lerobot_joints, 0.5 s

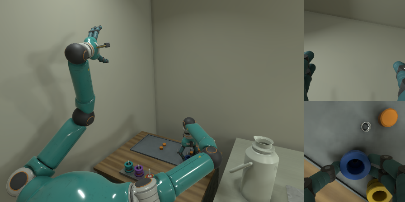R joints 108 80 -63 76 -87 94 -90, 609 -395 38, 0 1 -100, 38 -93 -1, 41, tips 0 -29 145, 12 30 146, -12 28 146. L joints 164 5 1 74 156 109 -162, 462 9 731, 100 2 8, 8 -12 -99, 126, tips 0 75 145, 12 -74 147, -12 -74 147. Torso joints 249. Base. Camera -383 -354 756, 93 16 -33, 15 -99 -5
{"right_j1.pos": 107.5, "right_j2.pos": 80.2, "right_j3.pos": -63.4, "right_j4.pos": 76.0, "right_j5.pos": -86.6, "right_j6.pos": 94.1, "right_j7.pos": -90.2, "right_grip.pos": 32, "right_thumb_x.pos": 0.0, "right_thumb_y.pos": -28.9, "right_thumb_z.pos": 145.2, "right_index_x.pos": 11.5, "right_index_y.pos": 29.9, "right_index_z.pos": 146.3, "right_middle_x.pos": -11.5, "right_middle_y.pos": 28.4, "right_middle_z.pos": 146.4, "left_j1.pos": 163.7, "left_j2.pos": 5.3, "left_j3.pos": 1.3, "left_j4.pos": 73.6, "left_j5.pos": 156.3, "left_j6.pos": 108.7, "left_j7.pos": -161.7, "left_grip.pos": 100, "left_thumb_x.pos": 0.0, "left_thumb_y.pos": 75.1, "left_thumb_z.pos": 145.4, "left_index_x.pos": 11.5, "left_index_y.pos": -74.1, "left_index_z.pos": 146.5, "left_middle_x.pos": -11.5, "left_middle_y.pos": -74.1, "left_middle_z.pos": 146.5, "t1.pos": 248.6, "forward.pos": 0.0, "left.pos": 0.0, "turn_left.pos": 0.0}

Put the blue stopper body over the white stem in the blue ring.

{"right_j1.pos": 108.6, "right_j2.pos": 89.2, "right_j3.pos": -58.9, "right_j4.pos": 100.5, "right_j5.pos": -80.3, "right_j6.pos": 97.8, "right_j7.pos": -74.6, "right_grip.pos": 21, "right_thumb_x.pos": 0.0, "right_thumb_y.pos": -10.8, "right_thumb_z.pos": 139.6, "right_index_x.pos": 11.5, "right_index_y.pos": 16.0, "right_index_z.pos": 142.7, "right_middle_x.pos": -11.5, "right_middle_y.pos": 15.4, "right_middle_z.pos": 142.8, "left_j1.pos": 163.7, "left_j2.pos": 5.3, "left_j3.pos": 1.3, "left_j4.pos": 73.6, "left_j5.pos": 156.3, "left_j6.pos": 108.7, "left_j7.pos": -161.7, "left_grip.pos": 100, "left_thumb_x.pos": 0.0, "left_thumb_y.pos": 75.1, "left_thumb_z.pos": 145.4, "left_index_x.pos": 11.5, "left_index_y.pos": -74.1, "left_index_z.pos": 146.5, "left_middle_x.pos": -11.5, "left_middle_y.pos": -74.1, "left_middle_z.pos": 146.5, "t1.pos": 248.6, "forward.pos": 0.2, "left.pos": -0.1, "turn_left.pos": 0.0}
